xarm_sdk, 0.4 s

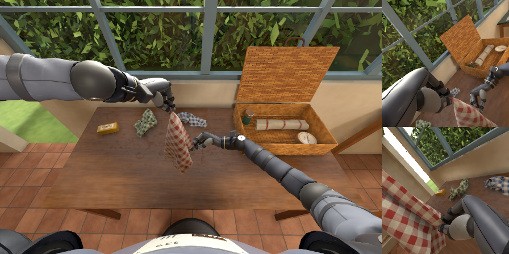R 477 -10 195, -44 85 -28, 89 46 1, 0, tips 15 39 125, 20 52 126, 4 48 126, -12 47 121, -27 49 109. L 456 65 472, 7 -28 -96, -84 50 -20, 0, tips 13 -40 125, 21 -50 125, 4 -47 125, -12 -47 122, -27 -49 109. Base. Head 0 52. Camera 125 0 798, 62 0 -79, 0 -100 0
right.set_servo_cartesian([476.8, -9.8, 195.3, 178.6, -73.5, 118.9])
right.set_gripper_position(0)
right.move_thumb(15.4, 38.9, 125.3)
right.move_index(20.0, 51.7, 126.0)
right.move_middle(4.5, 48.5, 126.0)
right.move_ring(-12.2, 46.8, 121.4)
right.move_little(-27.2, 49.3, 109.2)
left.set_servo_cartesian([455.8, 64.8, 472.2, -167.9, -11.7, -122.9])
left.set_gripper_position(0)
left.move_thumb(13.5, -40.2, 124.9)
left.move_index(21.4, -49.7, 125.4)
left.move_middle(4.3, -47.2, 125.4)
left.move_ring(-12.1, -46.7, 121.8)
left.move_little(-27.4, -48.8, 109.1)
base.move(0.0, 0.0, 0.0)
head.move(0.1, 52.0)

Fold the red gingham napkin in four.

right.set_servo_cartesian([476.8, -9.9, 195.1, 178.5, -73.5, 118.9])
right.move_thumb(17.0, 60.1, 117.3)
right.move_index(19.5, 38.9, 121.1)
right.move_middle(4.9, 41.9, 122.5)
right.move_ring(-12.2, 46.7, 121.4)
right.move_little(-27.6, 49.5, 109.1)
left.set_servo_cartesian([455.7, 64.7, 472.3, -168.0, -11.7, -122.9])
left.set_gripper_position(4)
left.move_thumb(16.7, -60.7, 116.7)
left.move_index(19.9, -38.9, 121.1)
left.move_middle(4.7, -42.4, 123.1)
left.move_little(-27.3, -48.6, 109.1)
